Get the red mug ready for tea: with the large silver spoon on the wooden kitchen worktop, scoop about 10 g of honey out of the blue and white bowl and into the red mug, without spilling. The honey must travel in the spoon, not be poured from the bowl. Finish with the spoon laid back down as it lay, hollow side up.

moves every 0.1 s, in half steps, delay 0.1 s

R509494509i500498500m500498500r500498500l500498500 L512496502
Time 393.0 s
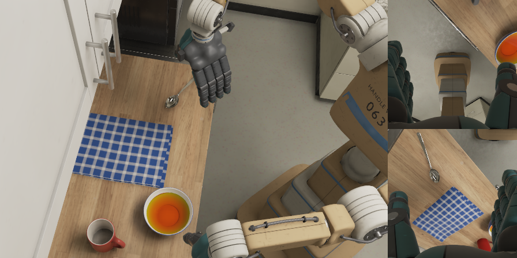C563 R523795447500600500560500420156t500404681i543593684m514593684r486593684l457593684e572709512 L532796303501600501440500580156t500597680i543407683m514407683r486407683l457407683e613741321

R509492507t500493495i500501498m500501498r500501498l500501498
Rt500505502i500485505m500485505r500485505l500485505
Rt500508503i500485505m500485505r500485505l500485505
Rt500512504i500485504m500485504r500485504l500485504
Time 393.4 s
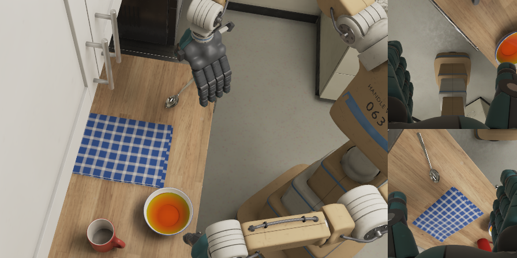C563 R523795447500600500560500420152t500405681i543583687m514583687r486583687l457583687e572710512 L531796302501600501440500580156t500597680i543407683m514407683r486407683l457407683e612740321

Rt500510503i500485504m500485504r500485504l500485504
Rt500509502i500485503m500485503r500485503l500485503
Rt500509501i500485502m500485502r500485502l500485502
Rt500509502i500485502m500485502r500485502l500485502
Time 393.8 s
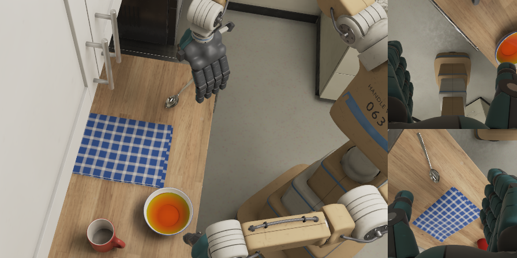C563 R523795447500600500560500420127t500415684i543568690m514568690r486568690l457568690e572710512 L532796302501600501440500580156t500597680i543407683m514407683r486407683l457407683e612740321

Rt500510501i500485501m500485501r500485501l500485501
Rt500510501i500485501m500485501r500485501l500485501
Rt500509500i500485500m500485500r500485500l500485500
Rt500509500i500485499m500485499r500485499l500485499
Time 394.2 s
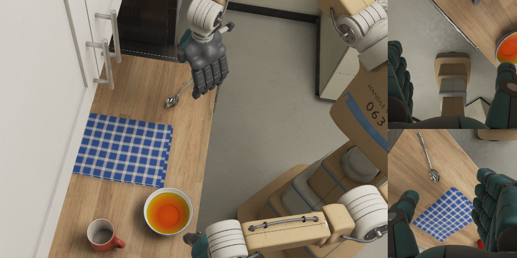C563 R523795447500600500560500420099t500425685i543550692m514550692r486550692l457550692e572710512 L532796302501600501440500580156t500597680i543407683m514407683r486407683l457407683e612740321

Rt500509500i500485499m500485499r500485499l500485499
Rt500509499i500485498m500485498r500485498l500485498
Rt500509499i500485498m500485498r500485498l500485498
R511496506498500500500t500509499i500485497m500485497r500485497l500485497
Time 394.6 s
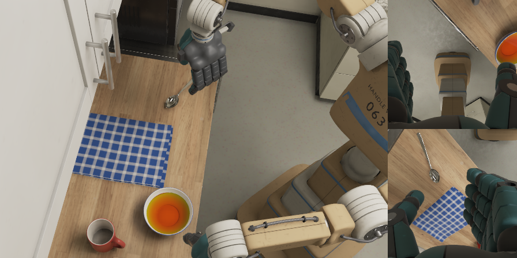C563 R523795447500600500560500420068t500436685i543530690m514530690r486530690l457530690e572710512 L532796302501600501440500580156t500597680i543407683m514407683r486407683l457407683e612740321

R512498500496500499500t500509498i500485496m500485496r500485496l500485496
R515500492492500499500t500509498i500485496m500485496r500485496l500485496
R518504482486498496500t500509497i500486495m500486495r500486495l500486495
R521506475482498496500t500509497i500488495m500488495r500488495l500488495
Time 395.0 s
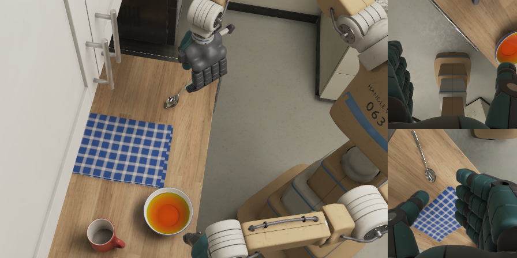C563 R524796445502600496561496421044t500445683i543515686m514515686r486515686l457515686e572711513 L531796303501600501440500580156t500597680i543407683m514407683r486407683l457407683e612740321

R520508466476500495500i500491496m500491496r500491496l500491496
R523508459472500494500i500493496m500493496r500493496l500493496
R525508451469500494500i500494496m500494496r500494496l500494496
R523504445467502494500
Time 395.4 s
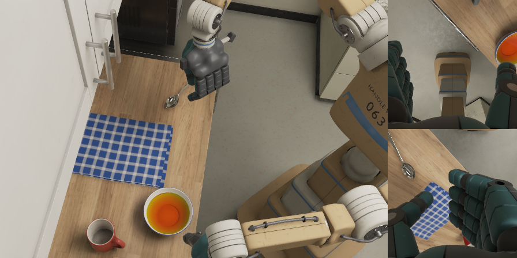C563 R528800435506597478561479423026t500452681i543504681m514504681r486504681l457504681e572712513 L532796302501600501440500580156t500597680i543407683m514407683r486407683l457407683e612740321

R522500440463506493500i500496497m500496497r500496497l500496497
R518496438459508493500i500496497m500496497r500496497l500496497
R512490435454512494500i500497497m500497497r500497497l500497497
R504484436452516496500i500497497m500497497r500497497l500497497
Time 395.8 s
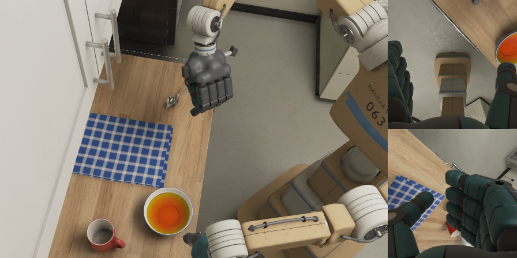C563 R530801419510587451555454430020t500453680i543499677m514499677r486499677l457499677e573720516 L531796302501600501440500580156t500597680i543407683m514407683r486407683l457407683e612740321

R496478441452520496500i500497497m500497497r500497497l500497497
R485474448452526496500i500497496m500497496r500497496l500497496
R471472458454532498500
R457472470456538500500i500497496m500497496r500497496l500497496
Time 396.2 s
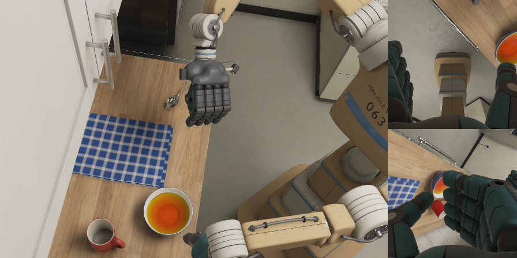C563 R526796404498561421540428444016t500453680i543495672m514495672r486495672l457495672e577730519 L532796302501600501440500580156t500597680i543407683m514407683r486407683l457407683e612740321

R445472487456544498500i500497496m500497496r500497496l500497496
R435474504460550499500
R425476521464554497500
R419478534466558496500
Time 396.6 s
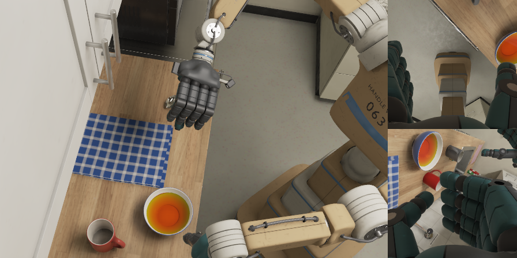C563 R512791403473538412524414455014t500453680i543492669m514492669r486492669l457492669e580738522 L532796303501600501440500580156t500597680i543407683m514407683r486407683l457407683e612740321

R415480546469562492500
R418482556469564488500
R423486567472566486500
R434500576474566483500
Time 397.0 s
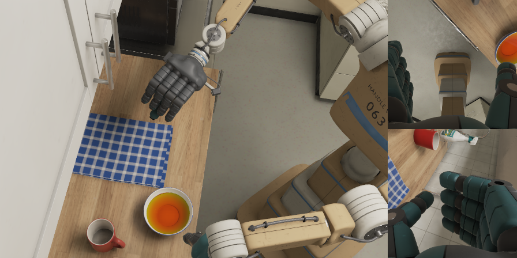C563 R492788412437523426499404472013t500453680i543492669m514492669r486492669l457492669e585749523 L532796303501600501440500580156t500597680i543407683m514407683r486407683l457407683e612740321

R445520584477564477500
R451544595482564469500
R460568608489564462500
R469584615496560455500
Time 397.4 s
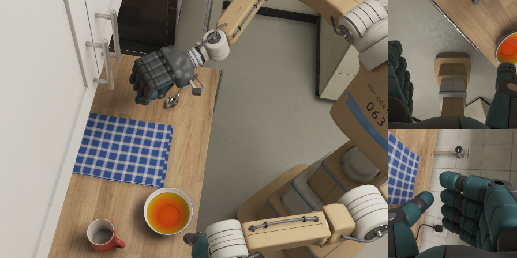C563 R478796432414529459470405494013t500453680i543492669m514492669r486492669l457492669e588758522 L532796302501600501440500580156t500597680i543407683m514407683r486407683l457407683e612740321

R479590614500552452500
R492584606502546452500
R506576598502542454500
R519568587500536454500
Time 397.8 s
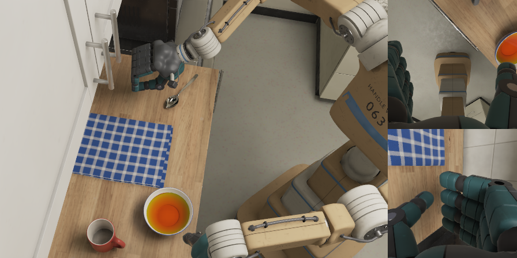C563 R474817456420560491440421512013t500453680i543492669m514492669r486492669l457492669e586761520 L531796303501600501440500580156t500597680i543407683m514407683r486407683l457407683e612740321

R530560577498532451500
R540550562496528451500
R548542549496524453500
R554534537494522455500
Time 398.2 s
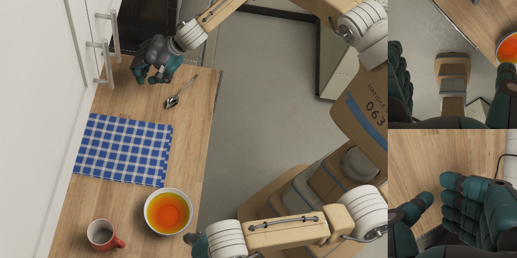C563 R483833473450586506419451532013t500453680i543492669m514492669r486492669l457492669e582758518 L531796302501600501440500580156t500597680i543407683m514407683r486407683l457407683e612740321

R555524523490518454500
R556516515490516456500
R556506505487514460500
R555498499487510464500
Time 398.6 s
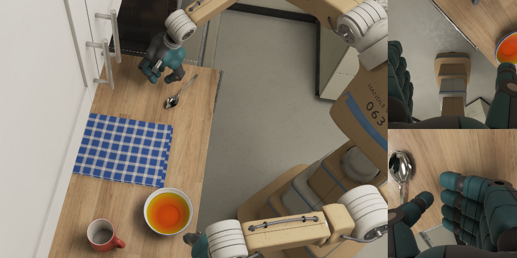C563 R494838477478597503413478544013t500453680i543492669m514492669r486492669l457492669e579757517 L531796302501600501440500580156t500597680i543407683m514407683r486407683l457407683e612740321

R551492495484508466500
R548486490484506468500
R542482487485504472500
R538478487485504476500
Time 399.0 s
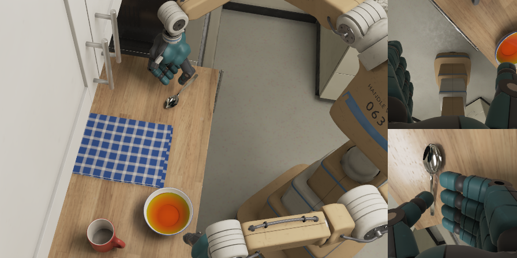C563 R505838474503600492413507550013t500453680i543492669m514492669r486492669l457492669e577755516 L532796302501600501440500580156t500597680i543407683m514407683r486407683l457407683e612740321

R534476486485504478500
R530476488486502480500
R524478487488500484500
R520480488490500487500
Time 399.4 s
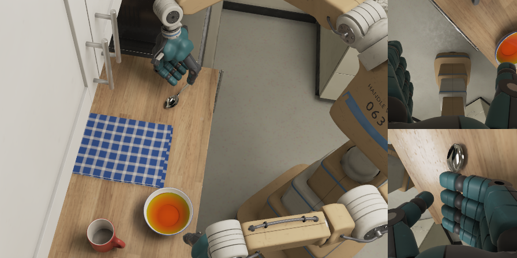C563 R511833471518596481417526550013t500453680i543492669m514492669r486492669l457492669e576754515 L532796302501600501440500580156t500597680i543407683m514407683r486407683l457407683e612740321

R517482490491500489500
R515484494493500493500
R512488498495500495500
R508490499
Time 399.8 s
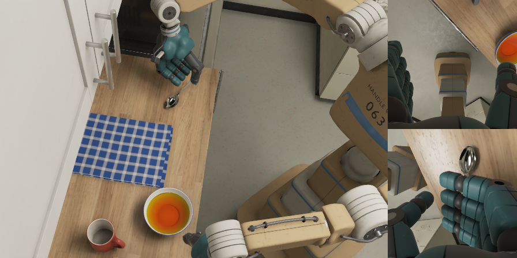C563 R514831469525593475419535548013t500453680i543492669m514492669r486492669l457492669e575754515 L531796302501600501440500580156t500597680i543407683m514407683r486407683l457407683e612740321

hold
hold
hold
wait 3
R508494501
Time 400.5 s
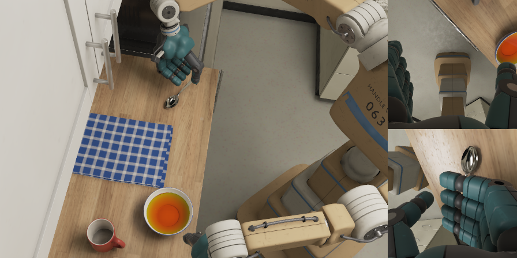C563 R514830469526593474420536547013t500453680i543492669m514492669r486492669l457492669e575754515 L531796302501600501440500580156t500597680i543407683m514407683r486407683l457407683e612740321

R510492501
hold
hold
hold
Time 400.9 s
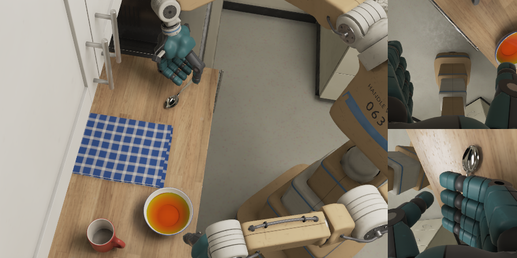C563 R515830469526593474420536547013t500453680i543492669m514492669r486492669l457492669e575753515 L532796302501600501440500580156t500597680i543407683m514407683r486407683l457407683e612740321

R500502502500500498500
R496510503499500496500
R491524505497500492500
R487536506498500488500
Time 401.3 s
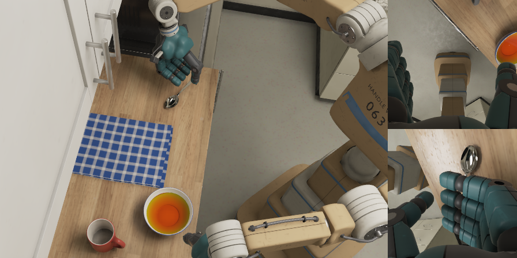C563 R513833470530592473421539547013t500453680i543492669m514492669r486492669l457492669e573759511 L532796302501600501440500580156t500597680i543407683m514407683r486407683l457407683e612740321

R483548506498500484500
R483552506500500484500
R490550503500498486500
R496544501500498488500
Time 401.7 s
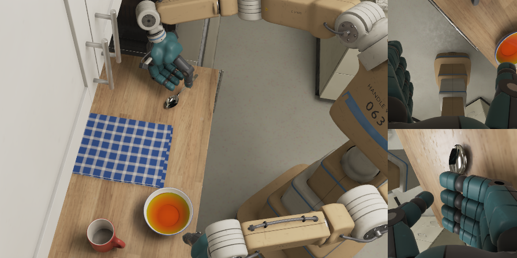C563 R509843471540587471426549546013t500453680i543492669m514492669r486492669l457492669e567769499 L531796303501600500440500580156t500597680i543407683m514407683r486407683l457407683e612740321

R502534498501498492500
R508522499
R508512501
R508504501
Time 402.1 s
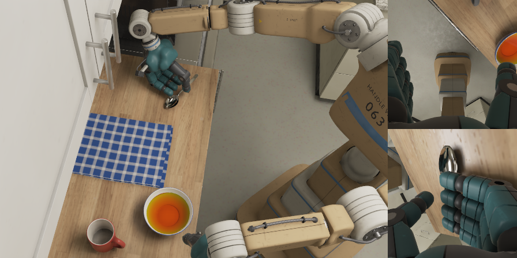C563 R508851471546584471429554545013t500453680i543492669m514492669r486492669l457492669e560774487 L531796302501600501440500580156t500597680i543407683m514407683r486407683l457407683e613741321

R506498499
hold
hold
hold
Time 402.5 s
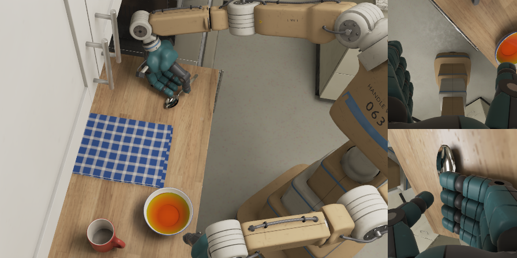C563 R508852471545585472428553545013t500453680i543492669m514492669r486492669l457492669e560774486 L531796302501600501440500580156t500597680i543407683m514407683r486407683l457407683e613740321

hold
hold
R506496501
R506498501
R506500499
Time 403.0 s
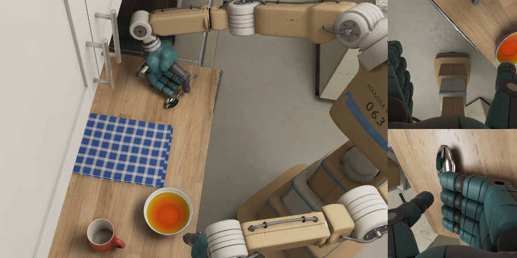C563 R508852471545585472428553545013t500453680i543492669m514492669r486492669l457492669e560774486 L531796302501600501440500580156t500597680i543407683m514407683r486407683l457407683e613740321

R506502499
R508502499
R508500497
R508500499
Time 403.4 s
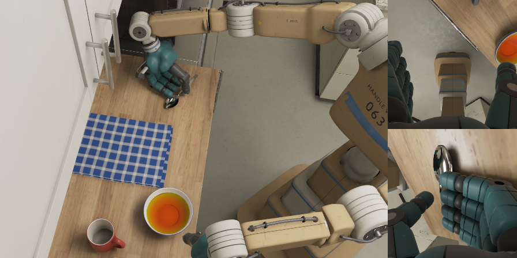C563 R508854471545585472428553545013t500453680i543492669m514492669r486492669l457492669e559774485 L531796302501600501440500580156t500597680i543407683m514407683r486407683l457407683e613740321

R508500499
R508500499
R506500499
R506500497
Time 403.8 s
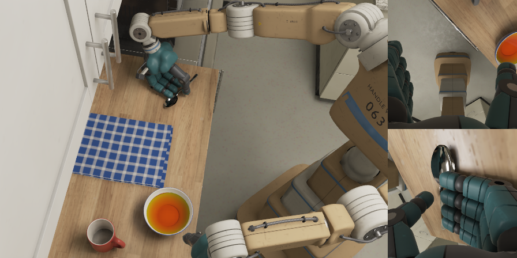C563 R508855471545585472428553545013t500453680i543492668m514492668r486492668l457492668e559774484 L531796302501600501440500580156t500597680i543407683m514407683r486407683l457407683e613740321

R508502497i500500499m500500499r500500499l500500499
R508502499
R510494499i500500499m500500499r500500499l500500499
R510490497
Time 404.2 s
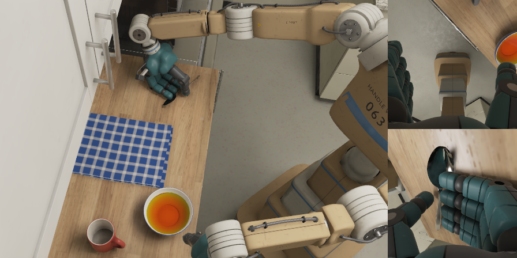C563 R508856471545585472428553545013t500453680i543491667m514491667r486491667l457491667e558774482 L531796302501600501440500580156t500597680i543407683m514407683r486407683l457407683e613740321

Ri500501501m500501501r500501501l500501501
hold
Ri500500501m500500501r500500501l500500501
Ri500500501m500500501r500500501l500500501
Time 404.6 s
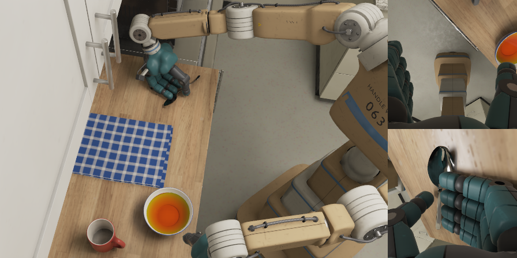C563 R508856471545585472428553545013t500453680i543492668m514492668r486492668l457492668e559775483 L531796302501600501440500580156t500597680i543407683m514407683r486407683l457407683e613740321

hold
R508494499
hold
hold
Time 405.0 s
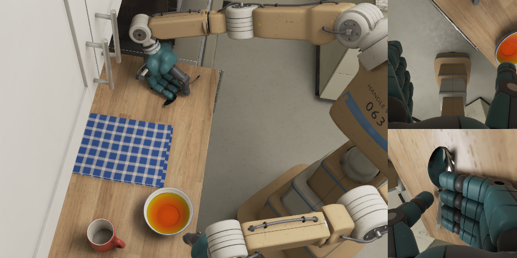C563 R508856471545585472428553545013t500453680i543491668m514491668r486491668l457491668e559775483 L531796302501600501440500580156t500597680i543407683m514407683r486407683l457407683e613740321

R508494499i500500499m500500499r500500499l500500499
hold
hold
hold
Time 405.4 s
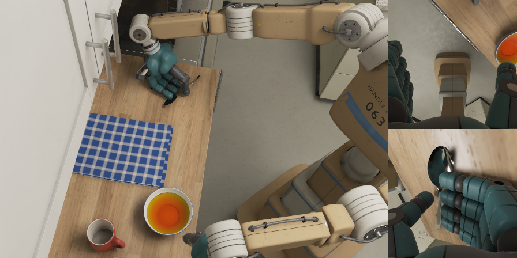C563 R508856471545585472428553545013t500453680i543491668m514491668r486491668l457491668e559775483 L531796302501600501440500580156t500597680i543407683m514407683r486407683l457407683e613740321

hold
Ri500500501m500500501r500500501l500500501
hold
R510492497
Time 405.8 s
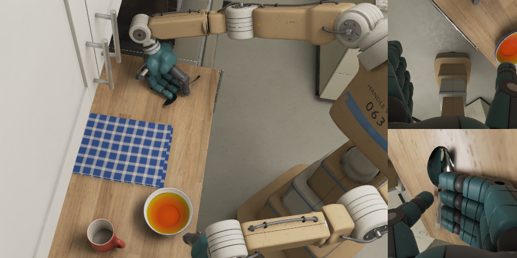C563 R508856471545585472428553545013t500453680i543491668m514491668r486491668l457491668e559775483 L531796302501600501440500580156t500597680i543407683m514407683r486407683l457407683e613740321

hold
hold
Rt500502500
Rt500506501
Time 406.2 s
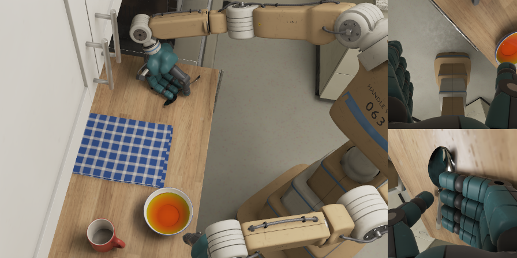C563 R508856471545585472428553545013t500453680i543491668m514491668r486491668l457491668e559775484 L531796302501600501440500580156t500597680i543407683m514407683r486407683l457407683e613740321

Rt500510499
Rt500510499
Rt500510499
Rt500509500
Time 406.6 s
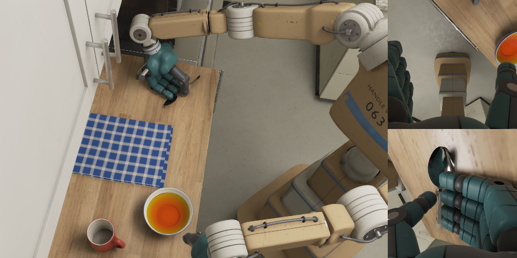C563 R508856471545585472428553545005t500460680i543491668m514491668r486491668l457491668e559775484 L531796302501600501440500580156t500597680i543407683m514407683r486407683l457407683e613740321

Rt500509500
Rt500509499
Rt500509498i500500499m500500499r500500499l500500499
hold
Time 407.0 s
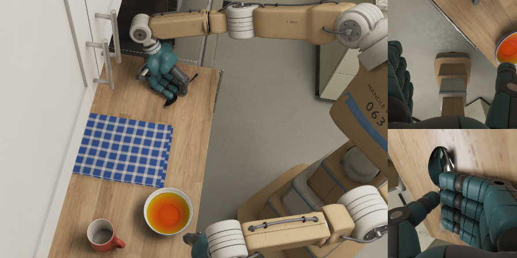C563 R508856471545585472428553545000t500466680i543491668m514491668r486491668l457491668e559775484 L531796302501600501440500580156t500597680i543407683m514407683r486407683l457407683e613740321

hold
hold
hold
hold
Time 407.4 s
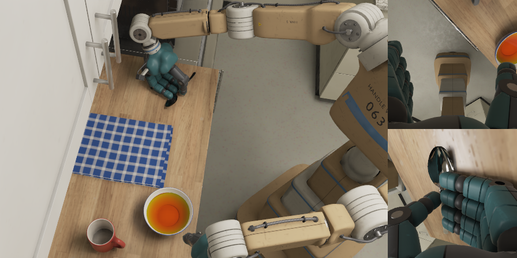C563 R508855471545585472428553545000t500468680i543492668m514492668r486492668l457492668e559775484 L531796302501600501440500580156t500597680i543407683m514407683r486407683l457407683e612740321

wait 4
R508492499
R508488499
R506480499i500499501m500499501r500499501l500499501
R506472499
